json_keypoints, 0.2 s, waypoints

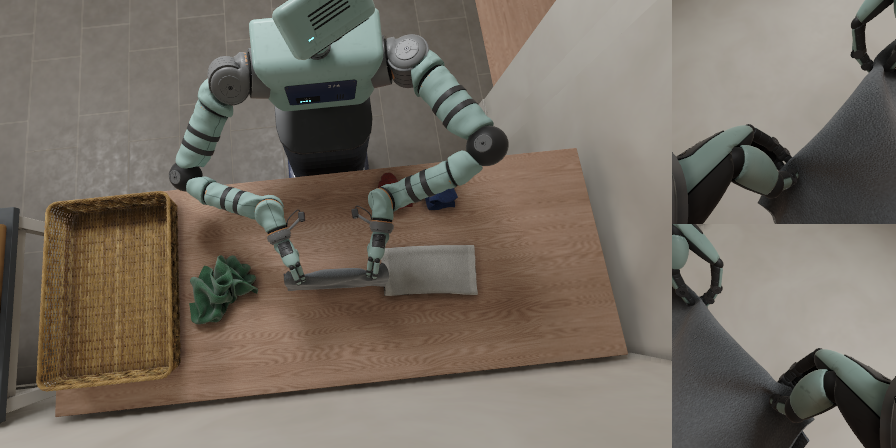R 595 -108 167, 68 20 -71, 68 19 71, 4, tips 13 34 103, 17 49 105, 4 50 104. L 600 86 167, 69 -16 -71, -69 16 -70, 4, tips 15 -34 102, 19 -51 105, 4 -51 105. Base. Camera 659 -4 1186, -20 1 -98, 10 99 -1
{"right": {"points": [513.4, -131.8, 252.4, 586.6, -110.4, 159.0, 602.8, -105.8, 175.7], "thumb": [13.4, 33.5, 102.7], "index": [16.6, 49.3, 104.9], "middle": [4.1, 50.3, 104.5]}, "left": {"points": [517.5, 104.5, 252.1, 591.5, 87.8, 158.3, 608.1, 84.0, 175.1], "thumb": [15.2, -34.0, 102.4], "index": [18.6, -50.5, 105.1], "middle": [3.9, -50.6, 104.7]}, "base": [0.0, 0.0, 0.000]}

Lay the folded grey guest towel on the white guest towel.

{"right": {"points": [520.6, -73.4, 268.0, 595.0, -52.9, 175.6, 608.8, -49.2, 189.7], "thumb": [14.7, 43.4, 98.5], "index": [16.6, 39.2, 101.0], "middle": [4.1, 46.8, 102.8]}, "left": {"points": [527.0, 163.8, 266.4, 601.5, 146.2, 173.4, 615.4, 143.0, 187.4], "thumb": [14.7, -42.5, 99.2], "index": [17.6, -41.4, 101.6], "middle": [4.0, -46.9, 103.2]}, "base": [0.2, 0.3, -0.001]}
